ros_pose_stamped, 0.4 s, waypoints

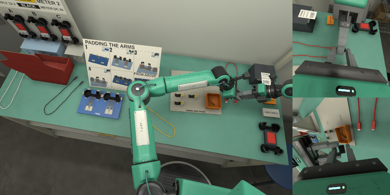R 602 -128 144, 0 71 -71, 0 -71 -71, 28. L 599 -112 151, -1 -71 -70, -100 3 -1, 30. Base. Camera 145 271 996, 38 9 -92, 20 -98 -1
right_pose: {position: {x: 0.6025, y: -0.1281, z: 0.1439}, orientation: {x: -0.924, y: 0.002, z: -0.001, w: 0.382}}
right_gripper: {position: 0.0282}
left_pose: {position: {x: 0.5993, y: -0.1118, z: 0.1514}, orientation: {x: 0.640, y: -0.664, z: 0.274, w: 0.273}}
left_gripper: {position: 0.0304}
base: {forward: 0.0000, left: 0.0000, turn_left: 0.000}

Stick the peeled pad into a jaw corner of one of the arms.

right_pose: {position: {x: 0.6021, y: -0.1408, z: 0.1572}, orientation: {x: -0.924, y: 0.002, z: -0.001, w: 0.382}}
left_pose: {position: {x: 0.5998, y: -0.0953, z: 0.1459}, orientation: {x: 0.639, y: -0.666, z: 0.273, w: 0.271}}
left_gripper: {position: 0.0283}
base: {forward: 0.0000, left: -0.0002, turn_left: 0.000}
